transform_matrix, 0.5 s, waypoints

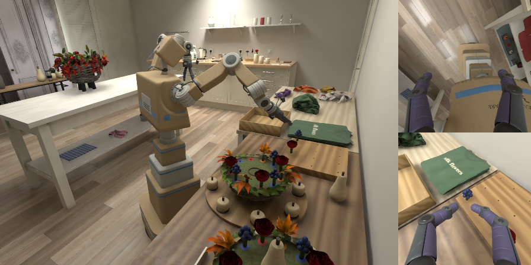R 498 -572 164, 75 -10 -65, -14 -99 -1, 24, tips 0 -20 146, 0 20 146. L 251 130 315, 0 0 -100, 0 -100 0, 126, tips 0 75 146, 0 -74 147. Base. Camera -472 -1350 648, 43 80 -42, 87 -49 -4
right matrix: 0.641 -0.142 0.754 0.498 -0.097 -0.990 -0.104 -0.572 0.761 -0.007 -0.648 0.164; gripper: 0.024; thumb: 0.000 -0.020 0.146; index: 0.000 0.020 0.146
left matrix: 1.000 0.001 -0.002 0.251 0.001 -1.000 0.000 0.130 -0.002 0.000 -1.000 0.315; gripper: 0.126; thumb: 0.000 0.075 0.146; index: 0.000 -0.074 0.147
base: 0.000 0.000 0.000

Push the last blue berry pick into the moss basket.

right matrix: 0.629 -0.190 0.753 0.547 -0.124 -0.982 -0.144 -0.587 0.767 -0.002 -0.641 0.072
left matrix: 1.000 0.001 -0.002 0.250 0.001 -1.000 0.001 0.131 -0.002 -0.001 -1.000 0.315
